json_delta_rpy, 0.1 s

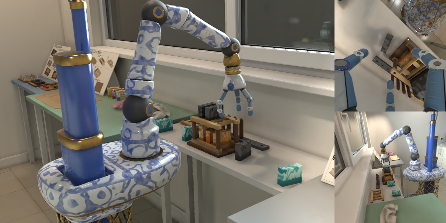R 451 -95 184, 2 -10 -99, -15 98 -10, 108, tips 0 -63 147, 54 31 147, -53 31 147. Base. Camera -615 -1195 627, 53 80 -27, 82 -57 -5

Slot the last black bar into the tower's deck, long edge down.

{"arm": {"position": {"x": 1.2, "y": -17.4, "z": -17.4}, "rotation": {"roll": -0.2, "pitch": -0.1, "yaw": 1.9}, "grip": 0.69, "thumb": {"thumb_x": 0.0, "thumb_y": -10.2, "thumb_z": 0.0}, "index": {"index_x": 9.4, "index_y": 5.0, "index_z": 0.0}, "middle": {"middle_x": -10.2, "middle_y": 5.7, "middle_z": -0.2}}}
